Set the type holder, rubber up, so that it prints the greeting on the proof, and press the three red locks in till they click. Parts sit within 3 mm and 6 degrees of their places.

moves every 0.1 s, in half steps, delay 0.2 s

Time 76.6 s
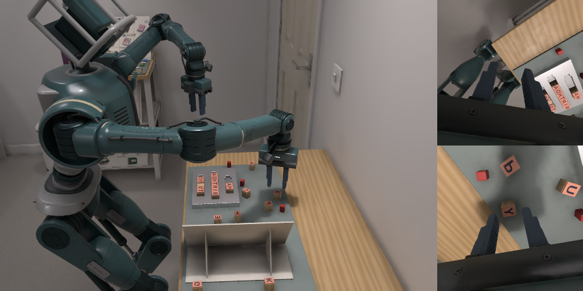C528 R541671500500600500405500530035e485605451 L478641574500600500571500430036e444578641

hold
R502514499
R504526500
R503534501
R500534500
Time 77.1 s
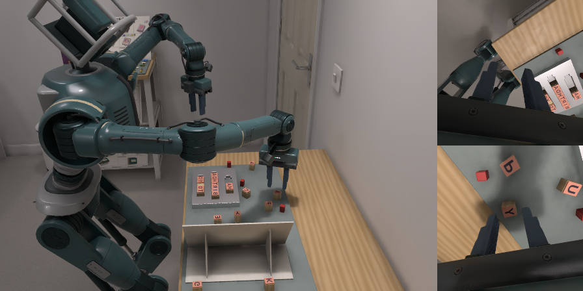C528 R541672500500600501405500530035e485605452 L478641574500600500571500430036e444578641

R500528500
R500518500500500500465
hold
R500502500
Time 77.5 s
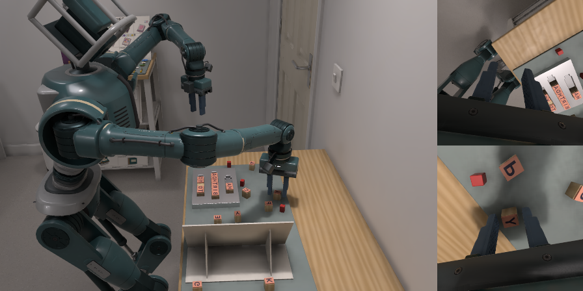C528 R542679500500600500405500530035e485610453 L478641574500600500571500430036e444578641

hold
R498498501500498500500
R493482504500488500500
R489464508500474500500
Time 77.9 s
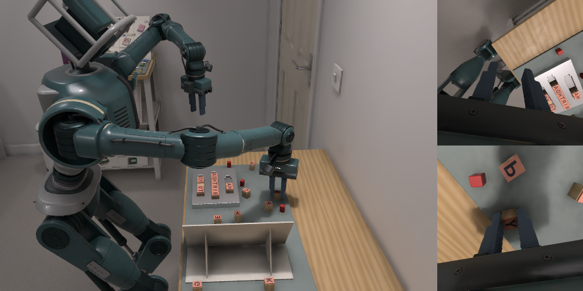C528 R542680500500600500405500530021e485610453 L478641574500600500571500430036e444578641

R477452517500450500500
R464454522500426500500
R455466526500410500500
R453480530500402500500
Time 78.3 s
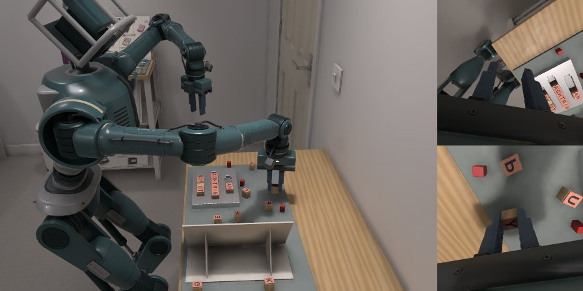C528 R538672503500600500400500501021e485605450 L478641574500600500571500430036e444578641

R451486531500398500500
R451490531500400500500
R451494531500398500500e500492500
R450496534501398502500e501490506
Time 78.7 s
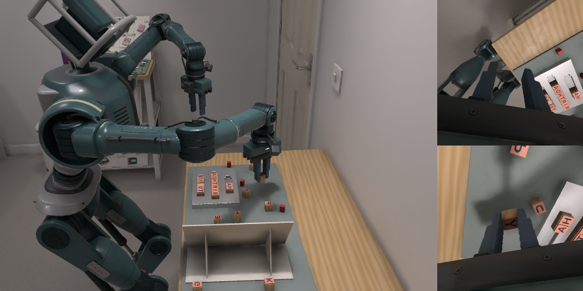C528 R527668509501600500426500433021e484603448 L478641574500600500571500430036e444578641

R452498533501400502500
R451500531500398500500
R448500530500398500500
R449502532500398500500
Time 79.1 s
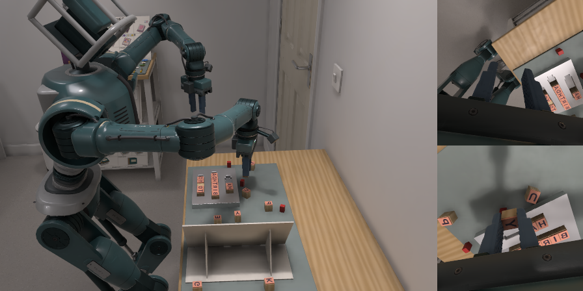C528 R516667516500600500494500400021e485601449 L478641574500600500571500430036e444578641

R452502533500398500500
R451504531501400502500
R449508532501398502500
R451508531500400500500
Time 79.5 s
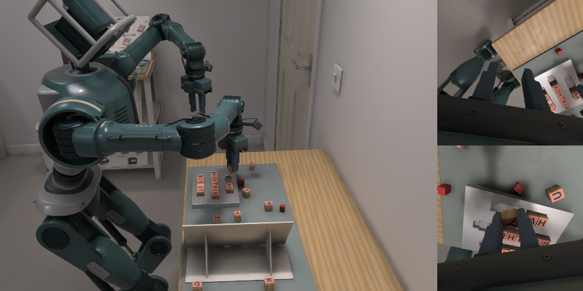C528 R506667522500600500558499419021e485602451 L478641574500600500571500430036e444578641

R458508527502412499500
R466506521501430502500
R476504515501454502500
R487502509500474500500
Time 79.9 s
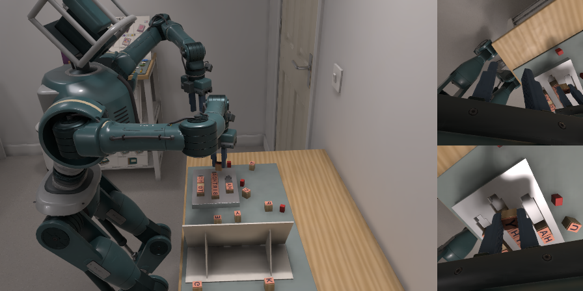C528 R496669529500600500598500479021e486604455 L478641574500600500571500430036e444578641

hold
R500500500500498500500
hold
hold
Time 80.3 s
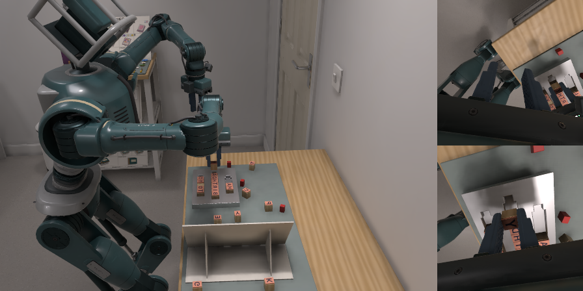C528 R492670531500600500600500503021e486604457 L478641574500600500571500430036e444578641

R500514500
R500528500
R500532500
R500528500
R500522500
